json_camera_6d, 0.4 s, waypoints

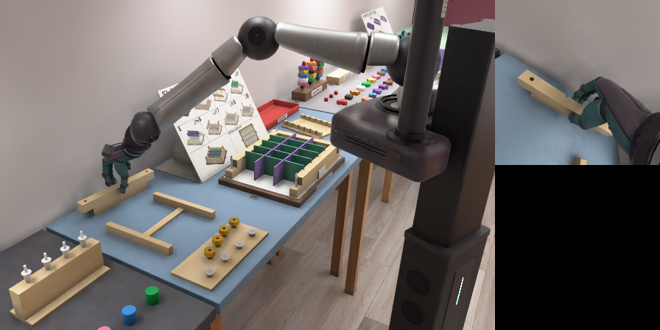R -360 60 1313, -4 88 46, -81 -31 51, 21, tips 15 28 125, 24 64 126, 7 64 126, -10 41 66, -22 40 60. Base. Camera 1524, 1 -90 -44
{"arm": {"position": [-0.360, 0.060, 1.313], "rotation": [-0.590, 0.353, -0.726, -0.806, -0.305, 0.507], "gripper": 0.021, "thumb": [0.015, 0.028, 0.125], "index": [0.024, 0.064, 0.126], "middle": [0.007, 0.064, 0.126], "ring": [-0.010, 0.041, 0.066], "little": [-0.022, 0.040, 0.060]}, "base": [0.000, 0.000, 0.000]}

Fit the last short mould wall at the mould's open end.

{"arm": {"position": [-0.359, 0.060, 1.313], "rotation": [-0.590, 0.353, -0.726, -0.806, -0.305, 0.507], "gripper": 0.005, "thumb": [0.016, 0.041, 0.121], "index": [0.023, 0.059, 0.124], "middle": [0.006, 0.057, 0.123], "ring": [-0.010, 0.041, 0.062], "little": [-0.021, 0.040, 0.056]}, "base": [0.000, 0.000, 0.000]}
